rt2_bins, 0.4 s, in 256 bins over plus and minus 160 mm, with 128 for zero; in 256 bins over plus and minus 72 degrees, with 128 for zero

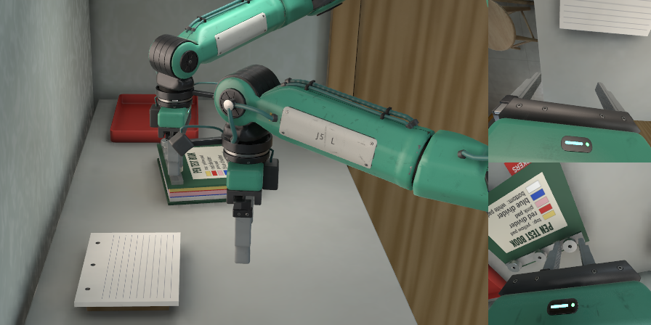R 685 -13 66, 0 0 -100, 1 100 0, 35. L 540 357 122, 0 0 -100, 0 -100 0, 110. Base. Camera 509 1388 668, 3 -92 -39, -100 -4 3

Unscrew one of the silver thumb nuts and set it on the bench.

0 128 128 127 128 128 37 175 128 128 128 128 128 128 0 128 128 128
